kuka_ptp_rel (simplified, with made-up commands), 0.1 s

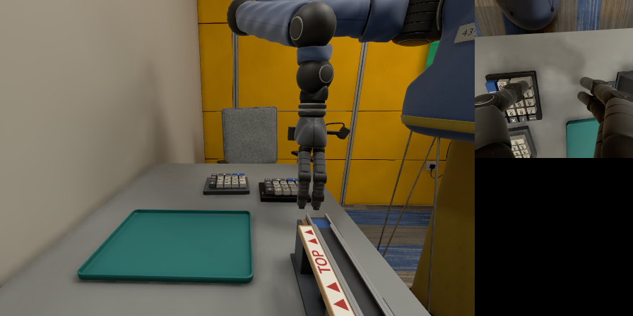R joints 97 34 -111 129 -69 -9 121, 560 -91 53, 4 7 -100, 49 87 8, 95, tips 0 -59 176, 15 58 178, -15 58 178. Torso joints 691. Base. Camera 881 320 286, -32 -90 -29, -94 34 -1

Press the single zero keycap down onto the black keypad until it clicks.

PTP_REL {A1 1.10, A2 0.27, A3 0.61, A4 0.85, A5 -0.91, A6 1.09, A7 0.92}
GRIP(95.9)
